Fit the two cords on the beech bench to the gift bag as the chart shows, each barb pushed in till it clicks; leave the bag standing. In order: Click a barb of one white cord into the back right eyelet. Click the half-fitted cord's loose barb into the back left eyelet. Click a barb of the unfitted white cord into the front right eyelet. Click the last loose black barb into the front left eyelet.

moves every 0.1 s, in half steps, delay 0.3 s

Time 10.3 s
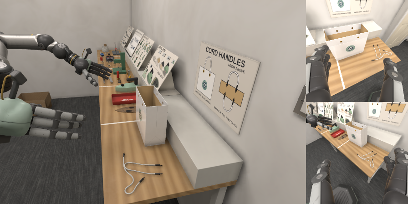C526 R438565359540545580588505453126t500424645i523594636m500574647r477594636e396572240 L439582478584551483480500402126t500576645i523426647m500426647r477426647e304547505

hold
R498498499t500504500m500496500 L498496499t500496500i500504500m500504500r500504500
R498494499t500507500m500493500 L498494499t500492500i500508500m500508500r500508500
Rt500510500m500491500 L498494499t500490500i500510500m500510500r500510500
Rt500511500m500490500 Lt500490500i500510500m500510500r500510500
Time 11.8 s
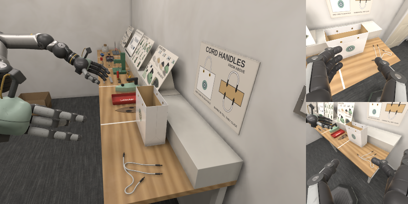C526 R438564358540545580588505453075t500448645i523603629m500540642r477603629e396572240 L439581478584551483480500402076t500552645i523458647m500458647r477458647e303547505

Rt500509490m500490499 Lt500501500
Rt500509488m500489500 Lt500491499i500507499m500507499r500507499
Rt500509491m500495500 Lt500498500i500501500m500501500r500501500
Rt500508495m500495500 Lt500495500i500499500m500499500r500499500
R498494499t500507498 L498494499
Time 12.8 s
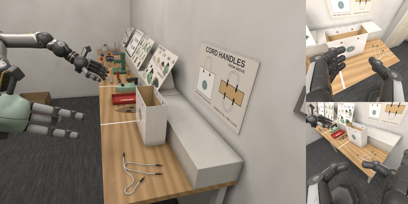C526 R438560358540545580588505453026t500475629i523603629m500518631r477603629e396568240 L439578478584551483480500402056t500538645i523464647m500464647r477464647e303543505

R498468499t500503498i500497503m500493497r500497503e498468499 L498470499e502466501
Rt500501500i500499500m500501500r500499500 Le502484499
Rt500502499m500498499
Rt500502500i500501499m500503501r500501499
Rt500501500i500502498m500502501r500502498
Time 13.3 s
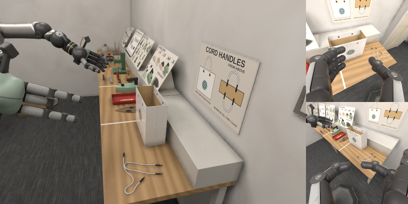C526 R438551358540545580588505453019t500479628i523602630m500515629r477602630e396559240 L439568478584551483480500402056t500538645i523464647m500464647r477464647e303534505

hold
Ri500504496r500504496 L498496499 B501501501
Ri500503498r500503498 B507504504
B516511511
Ri500503497r500503497 B527518518
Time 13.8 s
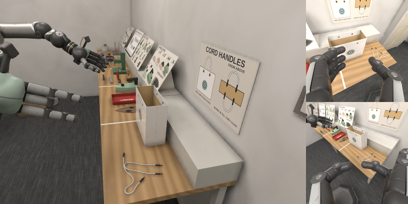C526 R438551358540545580588505453020t500480628i523599633m500517630r477599633e396559240 L439569478584551483480500402056t500538645i523464647m500464647r477464647e303534505

B537525524
B544530529
B549535533
B551536534
R496498501 B551536534
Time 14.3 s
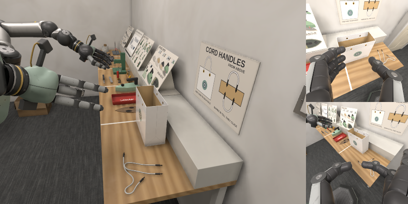C526 R453551377534545583591505459020t500480628i523602629m500517630r477602629e421559257 L446568497585551489487500401056t500538645i523464647m500464647r477464647e309534514

B548534533
B544531530
B537525525
B529519519
B518512512
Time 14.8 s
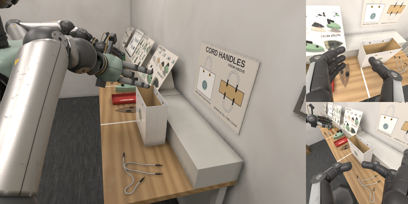C526 R476552411525545586595505470020t500480628i523603629m500517630r477603629e453559283 L455569528586551499498500400056t500538645i523464647m500464647r477464647e316534527

B508505505
hold
hold
hold
hold
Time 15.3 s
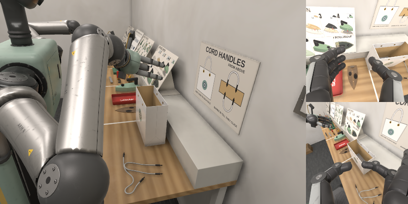C526 R484551426520545587597505475020t500480628i523603629m500517630r477603629e471559300 L458569542586551503503500400056t500538645i523464647m500464647r477464647e319534535

hold
hold
hold
hold
hold
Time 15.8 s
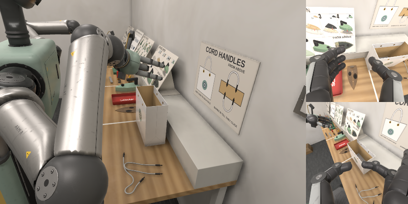C526 R485552426520545587597505475020t500480628i523603629m500517630r477603629e472559300 L458569542586551503503500400056t500538645i523464647m500464647r477464647e319534536

hold
L501500498498500501500
L503500495496500499500
L508502491491500499500e510514514
L515504487485500498500e518526524
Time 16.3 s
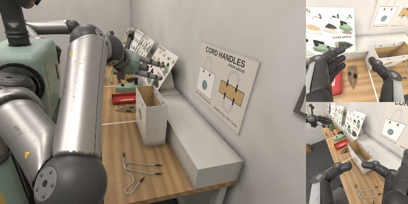C526 R484551425520545587597505475020t500480628i523603629m500517630r477603629e471559300 L457568542586551503503500400056t500538645i523464647m500464647r477464647e319534536

L524506482479500498500e522530531
L529510479475500499500e531532534
L535510471472502498500e538536536
L539508463469504501500e546536540
L543508456466504504500e555536544
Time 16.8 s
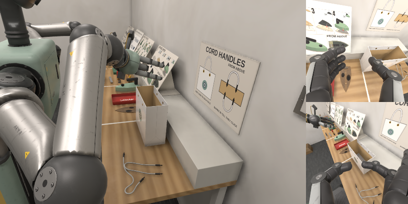C526 R484551425520545587597505475020t500480628i523603629m500517631r477603629e471559300 L462570538587550496503486401056t500538645i523464647m500464647r477464647e323538540

L549510447464504505500e568540544
L554508437464506507500e580532542
L554506431466508511500e589524540
L552506423467508514500e593520538
L550504418470508518500e602510532
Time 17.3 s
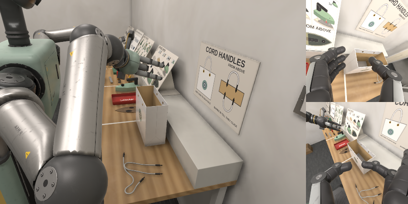C526 R484551425521545587597505475020t500480628i523603629m500517630r477603629e471559300 L476573525584548475501453412056t500538645i523464647m500464647r477464647e341550554

L548504412473508521500
L546504411476508524500
L541502410481508527500e612476510
L534502414487506527500e607462501
L530500420494502527500e603454494
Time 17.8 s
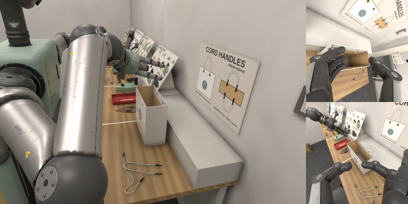C526 R484551425521545587597505475020t500480628i523603629m500517630r477603629e471559300 L490575502572553455506431428056t500538645i523464647m500464647r477464647e368552561

L521506427497500526500e595450483
L519506432499498525500e587442478
L516506443503496524500e580444474
L513506452507494523500e574442467
L510506464510492520500e562440464
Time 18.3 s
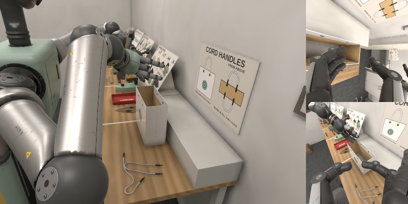C526 R484551425520545587597505475020t500480628i523603629m500517630r477603629e471559300 L497577483558564450520429433056t500538645i523464647m500464647r477464647e390542560

L508502470512490517500e553442463
L506502477511490515500e545448463
L505502484510490512500e535452464
L505500490509490510500e528460468
L502500493508492506500e523468472
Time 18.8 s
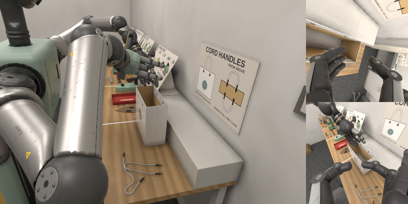C526 R484551425520545587597505475020t500480628i523603629m500517630r477603629e471559300 L501579472547578459538440430056t500538645i523464647m500464647r477464647e408527552

L501498496507494504500
L499498498505496503500
hold
hold
hold
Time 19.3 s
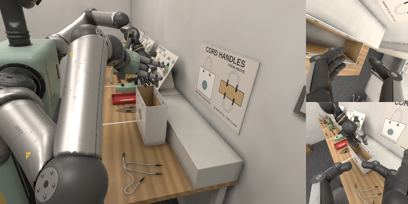C526 R484551425520545587597505475020t500480628i523603629m500517630r477603629e471559300 L502579470544584469548449429056t500538645i523464647m500464647r477464647e415516544

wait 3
L496500501
hold
hold
L498498501
R500500500
R512506498490506503500
R529516499480512504500
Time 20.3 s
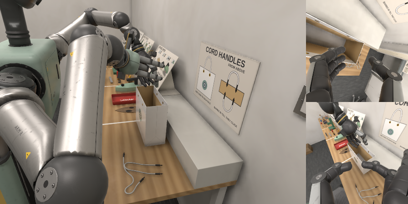C526 R484551425520545587597505475020t500480628i523603629m500517630r477603629e471559300 L502580470544584469548449429056t500538645i523464647m500464647r477464647e415516544

R544526501472518504500e542454548 Le500500500
R557534501466524506500e538432555
R563536500462530505500e537418560
R563540500462532505500e532418563
R563548500466534504500e520418559
